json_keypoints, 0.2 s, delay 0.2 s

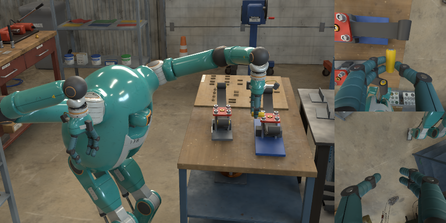R 267 -460 233, 0 0 -100, 0 100 0, 40, tips 0 -29 145, 12 28 146, -12 28 146. L 610 159 208, -1 0 -100, 39 -92 -1, 15, tips 0 17 145, 12 -16 147, -12 -16 147. Base. Camera 1116 -1247 886, -50 76 -41, 84 54 -4
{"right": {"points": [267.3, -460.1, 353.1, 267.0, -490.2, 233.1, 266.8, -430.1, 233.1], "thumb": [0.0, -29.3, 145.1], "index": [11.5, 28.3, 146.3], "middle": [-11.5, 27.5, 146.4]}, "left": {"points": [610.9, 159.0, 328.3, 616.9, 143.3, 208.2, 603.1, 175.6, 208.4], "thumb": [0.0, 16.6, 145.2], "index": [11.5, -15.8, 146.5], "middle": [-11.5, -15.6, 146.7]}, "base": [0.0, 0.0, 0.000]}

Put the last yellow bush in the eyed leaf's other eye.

{"right": {"points": [267.0, -460.0, 353.3, 266.7, -490.3, 233.3, 266.6, -429.5, 233.3], "index": [11.5, 28.4, 146.2], "middle": [-11.5, 27.3, 146.5]}, "left": {"points": [625.5, 132.8, 285.3, 629.5, 123.5, 165.3, 621.4, 142.5, 165.3], "thumb": [0.0, 7.5, 141.5], "index": [11.5, -8.6, 144.2], "middle": [-11.5, -8.0, 144.2]}, "base": [0.1, -0.1, 0.000]}
